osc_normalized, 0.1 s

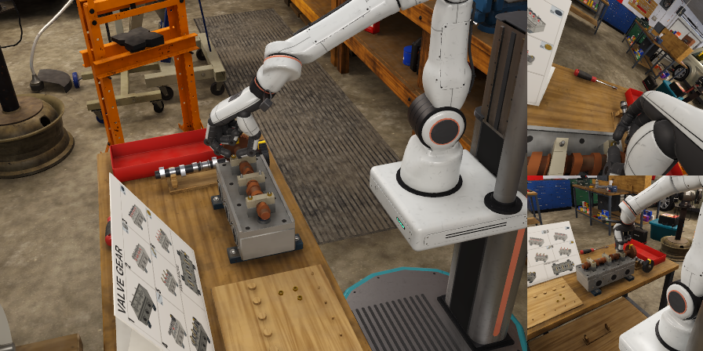R 560 -98 151, -1 1 -100, 88 -48 -1, 2, tips 24 50 155, 26 84 157, 9 61 105, -14 57 94, -31 56 84. Base. Camera 758 1172 958, -17 -81 -56, -97 24 -5

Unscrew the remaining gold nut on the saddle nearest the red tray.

[0.000, 0.000, 0.000, 0.002, 0.002, -0.179, 0.97, 0.000, 0.000, 0.000, 0.000, 0.000, 0.000, 0.000, 0.000, 0.000, 0.000, 0.000, 0.000, 0.000, 0.000, 0.000, 0.000, 0.000, 0.000]
